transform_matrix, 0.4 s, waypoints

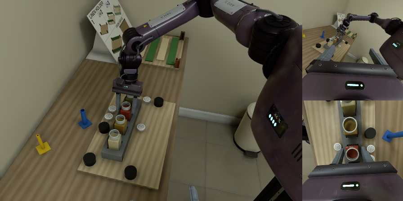R 423 -428 103, 12 30 -95, 93 -37 0, 54. L 396 67 370, -18 -97 -16, -89 9 44, 110. Camera 473 238 805, -16 -70 -70, -99 16 7
right matrix: 0.347 0.930 0.119 0.423 0.879 -0.366 0.305 -0.428 0.327 -0.001 -0.945 0.103; gripper: 0.054
left matrix: 0.410 -0.895 -0.176 0.396 -0.224 0.089 -0.971 0.067 0.884 0.438 -0.164 0.370; gripper: 0.110

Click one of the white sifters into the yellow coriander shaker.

right matrix: 0.620 0.781 0.076 0.395 0.757 -0.621 0.201 -0.486 0.205 -0.067 -0.977 0.152
left matrix: 0.409 -0.895 -0.176 0.395 -0.223 0.089 -0.971 0.068 0.885 0.436 -0.163 0.370
